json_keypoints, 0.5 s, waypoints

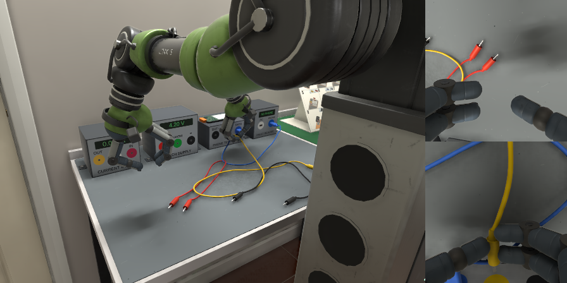R 426 -126 45, 5 -5 -100, -6 100 -6, 4, tips 0 -14 128, 12 7 130, -12 8 131. L 259 229 113, 0 -32 -95, 27 91 -31, 26, tips 0 22 129, 12 -21 131, -12 -21 131. Base. Camera -267 402 392, 78 -49 -38, -53 -85 1
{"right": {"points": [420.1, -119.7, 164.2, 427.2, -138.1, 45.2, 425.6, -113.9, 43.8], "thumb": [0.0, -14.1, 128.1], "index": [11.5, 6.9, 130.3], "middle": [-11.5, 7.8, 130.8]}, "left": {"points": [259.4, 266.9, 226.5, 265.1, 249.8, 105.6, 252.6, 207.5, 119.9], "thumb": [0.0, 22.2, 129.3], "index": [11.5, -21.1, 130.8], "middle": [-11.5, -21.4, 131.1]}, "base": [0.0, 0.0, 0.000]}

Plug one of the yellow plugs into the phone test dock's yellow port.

{"right": {"points": [436.8, -119.6, 164.2, 443.4, -135.9, 45.1, 442.4, -116.0, 44.0], "thumb": [0.0, -7.4, 124.9], "index": [11.5, 1.6, 127.9], "middle": [-11.5, 1.6, 127.8]}, "left": {"points": [259.4, 266.9, 226.5, 265.2, 250.1, 105.5, 252.5, 207.4, 119.9], "thumb": [0.0, 22.6, 129.7], "index": [11.5, -21.2, 130.6], "middle": [-11.5, -21.3, 131.1]}}
